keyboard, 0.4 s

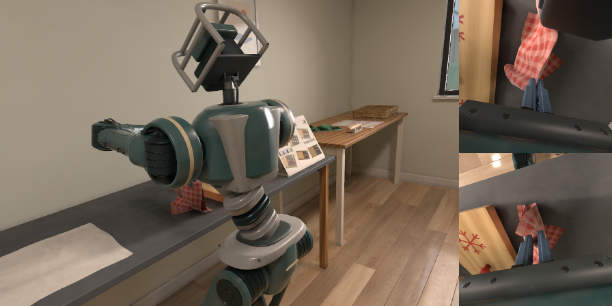R -179 399 1131, 1 99 14, -68 11 -72, 10. L -259 399 1205, 14 99 1, -68 10 -73, 2. Base. Camera 1336, -2 25 97, 100 8 0

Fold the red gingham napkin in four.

R> a22 f28 s24 i2 l2 x5 L> a23 f29 s25 i2 l2 x1
